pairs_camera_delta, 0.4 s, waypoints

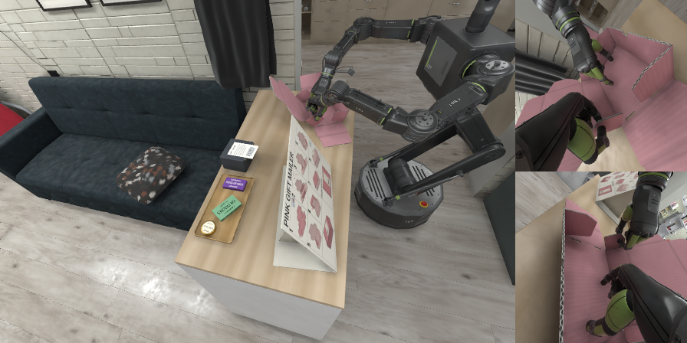R 319 -340 1219, -2 59 80, -48 70 -53, 49, tips 13 2 124, 15 88 126, 6 44 73, -10 41 65, -21 40 58. L 258 -247 1101, -24 66 71, 11 74 -66, 0, tips 18 -37 106, 19 -51 108, 7 -44 64, -10 -41 58, -21 -40 52. Base. Camera 761, -13 -64 -75

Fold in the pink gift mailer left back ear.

R: position x=+3 y=+9 z=+17 rotation rx=+0.8 ry=+0.9 rz=-0.6 grip=-1 thumb thumb_x=+2 thumb_y=+3 thumb_z=+1 index index_x=+1 index_y=+2 index_z=+0 middle middle_x=+0 middle_y=+0 middle_z=+0 ring ring_x=+1 ring_y=+0 ring_z=-1 little little_x=+0 little_y=+0 little_z=+0 | L: position x=+35 y=+3 z=+8 rotation rx=-0.3 ry=+0.0 rz=-0.1 grip=+1 thumb thumb_x=+2 thumb_y=-13 thumb_z=-8 index index_x=+3 index_y=+14 index_z=-11 middle middle_x=+0 middle_y=-1 middle_z=-2 ring ring_x=+0 ring_y=-1 ring_z=-1 little little_x=+0 little_y=-1 little_z=-1 | base forward=+0 left=+0 turn_left=+0.0
